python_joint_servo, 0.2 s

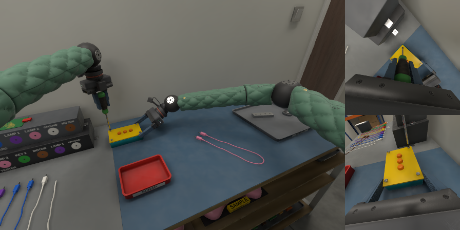R joints 91 35 -99 86 -38 34 -61, 912 24 32, 13 87 -47, 99 -15 0, 100. L joints 108 26 -100 67 105 -94 61, 966 147 180, 0 -1 -100, 35 -94 0, 29. Torso joints 455. Base. Camera 267 210 487, 74 -44 -51, -53 -85 -4
right.servo_j([1.591, 0.606, -1.723, 1.504, -0.657, 0.597, -1.061])
right.gripper.move(0.100)
left.servo_j([1.879, 0.447, -1.744, 1.165, 1.839, -1.636, 1.063])
left.gripper.move(0.029)
torso.move(0.455)
base.move(0.000, 0.000, 0.000)

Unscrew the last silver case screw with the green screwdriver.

right.servo_j([1.591, 0.605, -1.725, 1.504, -0.658, 0.598, -1.060])
right.gripper.move(0.088)
left.servo_j([1.894, 0.437, -1.780, 1.159, 1.859, -1.622, 1.555])
left.gripper.move(0.010)
torso.move(0.456)
